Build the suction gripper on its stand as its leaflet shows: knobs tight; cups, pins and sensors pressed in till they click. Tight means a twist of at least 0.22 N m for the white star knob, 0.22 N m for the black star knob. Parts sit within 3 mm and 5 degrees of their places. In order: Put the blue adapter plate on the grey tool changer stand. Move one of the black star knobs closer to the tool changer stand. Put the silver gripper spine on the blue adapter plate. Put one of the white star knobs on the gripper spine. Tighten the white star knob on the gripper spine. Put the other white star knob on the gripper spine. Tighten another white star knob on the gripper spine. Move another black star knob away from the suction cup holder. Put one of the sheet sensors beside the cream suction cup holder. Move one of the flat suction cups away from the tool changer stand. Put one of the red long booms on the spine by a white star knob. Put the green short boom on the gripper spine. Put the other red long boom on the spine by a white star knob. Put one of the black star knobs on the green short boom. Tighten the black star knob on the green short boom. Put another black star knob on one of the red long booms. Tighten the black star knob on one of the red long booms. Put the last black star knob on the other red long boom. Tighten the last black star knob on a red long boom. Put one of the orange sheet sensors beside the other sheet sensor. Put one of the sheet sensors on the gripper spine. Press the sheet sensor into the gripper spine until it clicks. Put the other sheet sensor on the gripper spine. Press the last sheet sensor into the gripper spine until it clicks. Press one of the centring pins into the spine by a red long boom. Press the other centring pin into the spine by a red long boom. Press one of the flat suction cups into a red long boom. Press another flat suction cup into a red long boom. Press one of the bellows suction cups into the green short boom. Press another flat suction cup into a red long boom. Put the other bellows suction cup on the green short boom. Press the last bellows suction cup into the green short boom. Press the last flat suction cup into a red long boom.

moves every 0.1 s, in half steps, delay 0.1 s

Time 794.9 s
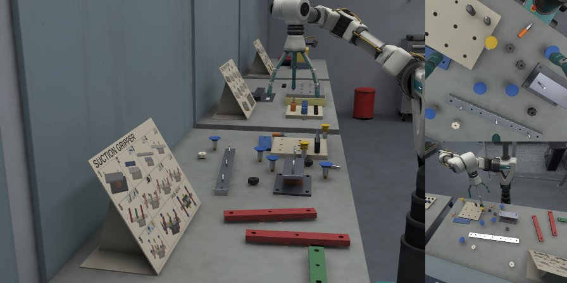C516 R574585703500600500483500401175t500404700i583548700m417548700e632528769

R502498496
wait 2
R501500498e503498504
Re504492505
Re504486505
Re504484506
Re504480506
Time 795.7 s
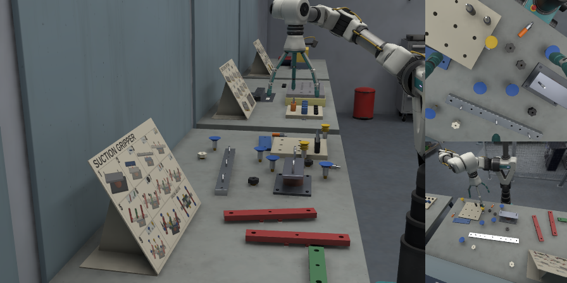C516 R574586703500600500483500401175t500404700i583548700m417548700e632526769

Re504478506
Re504474506
Re504472506
Re504470506
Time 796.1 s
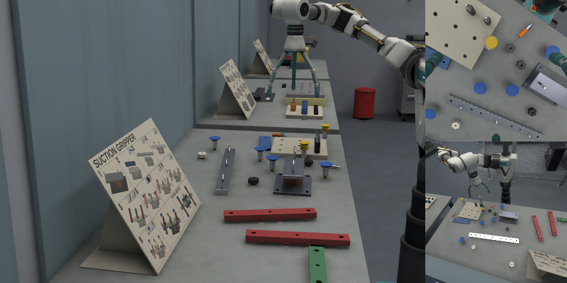C516 R574586703500600500483500401175t500404700i583548700m417548700e632522769

R504500497e504470506
Re504470506
Re502470505
Re502470505
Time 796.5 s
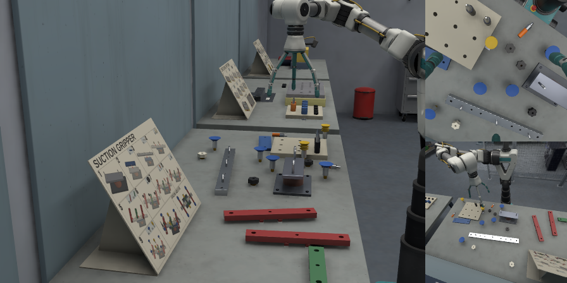C516 R574586703500600500483500401175t500404700i583548700m417548700e632516769

Re499472506
Re499470506
Re499468506
Re499468506
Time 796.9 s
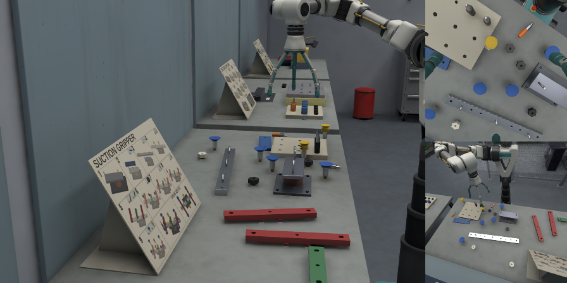C516 R574586703500600500483500401175t500404700i583548700m417548700e632511770

R502498496e497470505
R502496496e497474505
Re500478504
Re500484504
